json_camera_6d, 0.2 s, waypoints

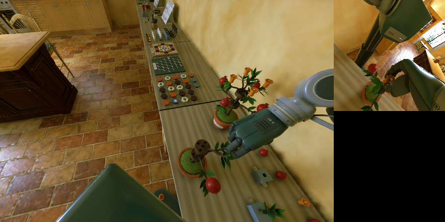R 205 116 355, -7 61 79, -92 27 -29, 10, tips 16 33 124, 24 58 125, 6 58 125, -10 43 56, -22 42 51. Base. Camera 1595, 0 -61 -79
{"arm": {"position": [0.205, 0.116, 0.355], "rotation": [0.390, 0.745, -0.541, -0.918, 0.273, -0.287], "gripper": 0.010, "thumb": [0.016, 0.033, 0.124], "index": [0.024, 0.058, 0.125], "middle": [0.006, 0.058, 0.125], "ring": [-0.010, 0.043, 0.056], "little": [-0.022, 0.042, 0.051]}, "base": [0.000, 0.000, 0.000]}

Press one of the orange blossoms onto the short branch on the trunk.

{"arm": {"position": [0.205, 0.119, 0.359], "rotation": [0.390, 0.746, -0.540, -0.918, 0.270, -0.291], "gripper": 0.000, "thumb": [0.016, 0.043, 0.121], "index": [0.023, 0.052, 0.123], "middle": [0.006, 0.053, 0.122], "ring": [-0.011, 0.044, 0.055], "little": [-0.021, 0.041, 0.051]}, "base": [0.000, 0.000, 0.000]}
